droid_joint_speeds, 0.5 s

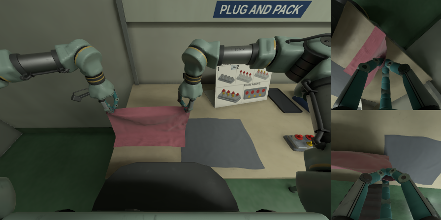R joints 106 27 -102 105 -108 98 -21, 472 -98 207, 0 0 -100, -40 -92 0, 0, tips 0 -6 148, 6 3 149, -9 5 149. L joints 106 49 -103 109 -112 104 98, 468 251 206, -1 0 -100, 31 95 0, 0, tips 0 3 148, 8 -7 149, -7 -4 148. Torso joints 390. Base. Head 0 48. Camera 106 1 603, 67 0 -75, 0 -100 0

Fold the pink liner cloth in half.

[-0.23, -0.15, -0.10, -0.51, -0.11, -0.21, -0.24, 0.89, 0.000, 0.000, 0.000, 0.000, 0.000, 0.000, 0.000, 0.000, 0.000, -0.25, -0.20, -0.07, -0.50, -0.05, -0.33, -0.13, 0.91, 0.000, 0.000, 0.000, 0.000, 0.000, 0.000, 0.000, 0.000, 0.000, -0.001, 0.000, 0.000, 0.000, 0.00, 0.00]
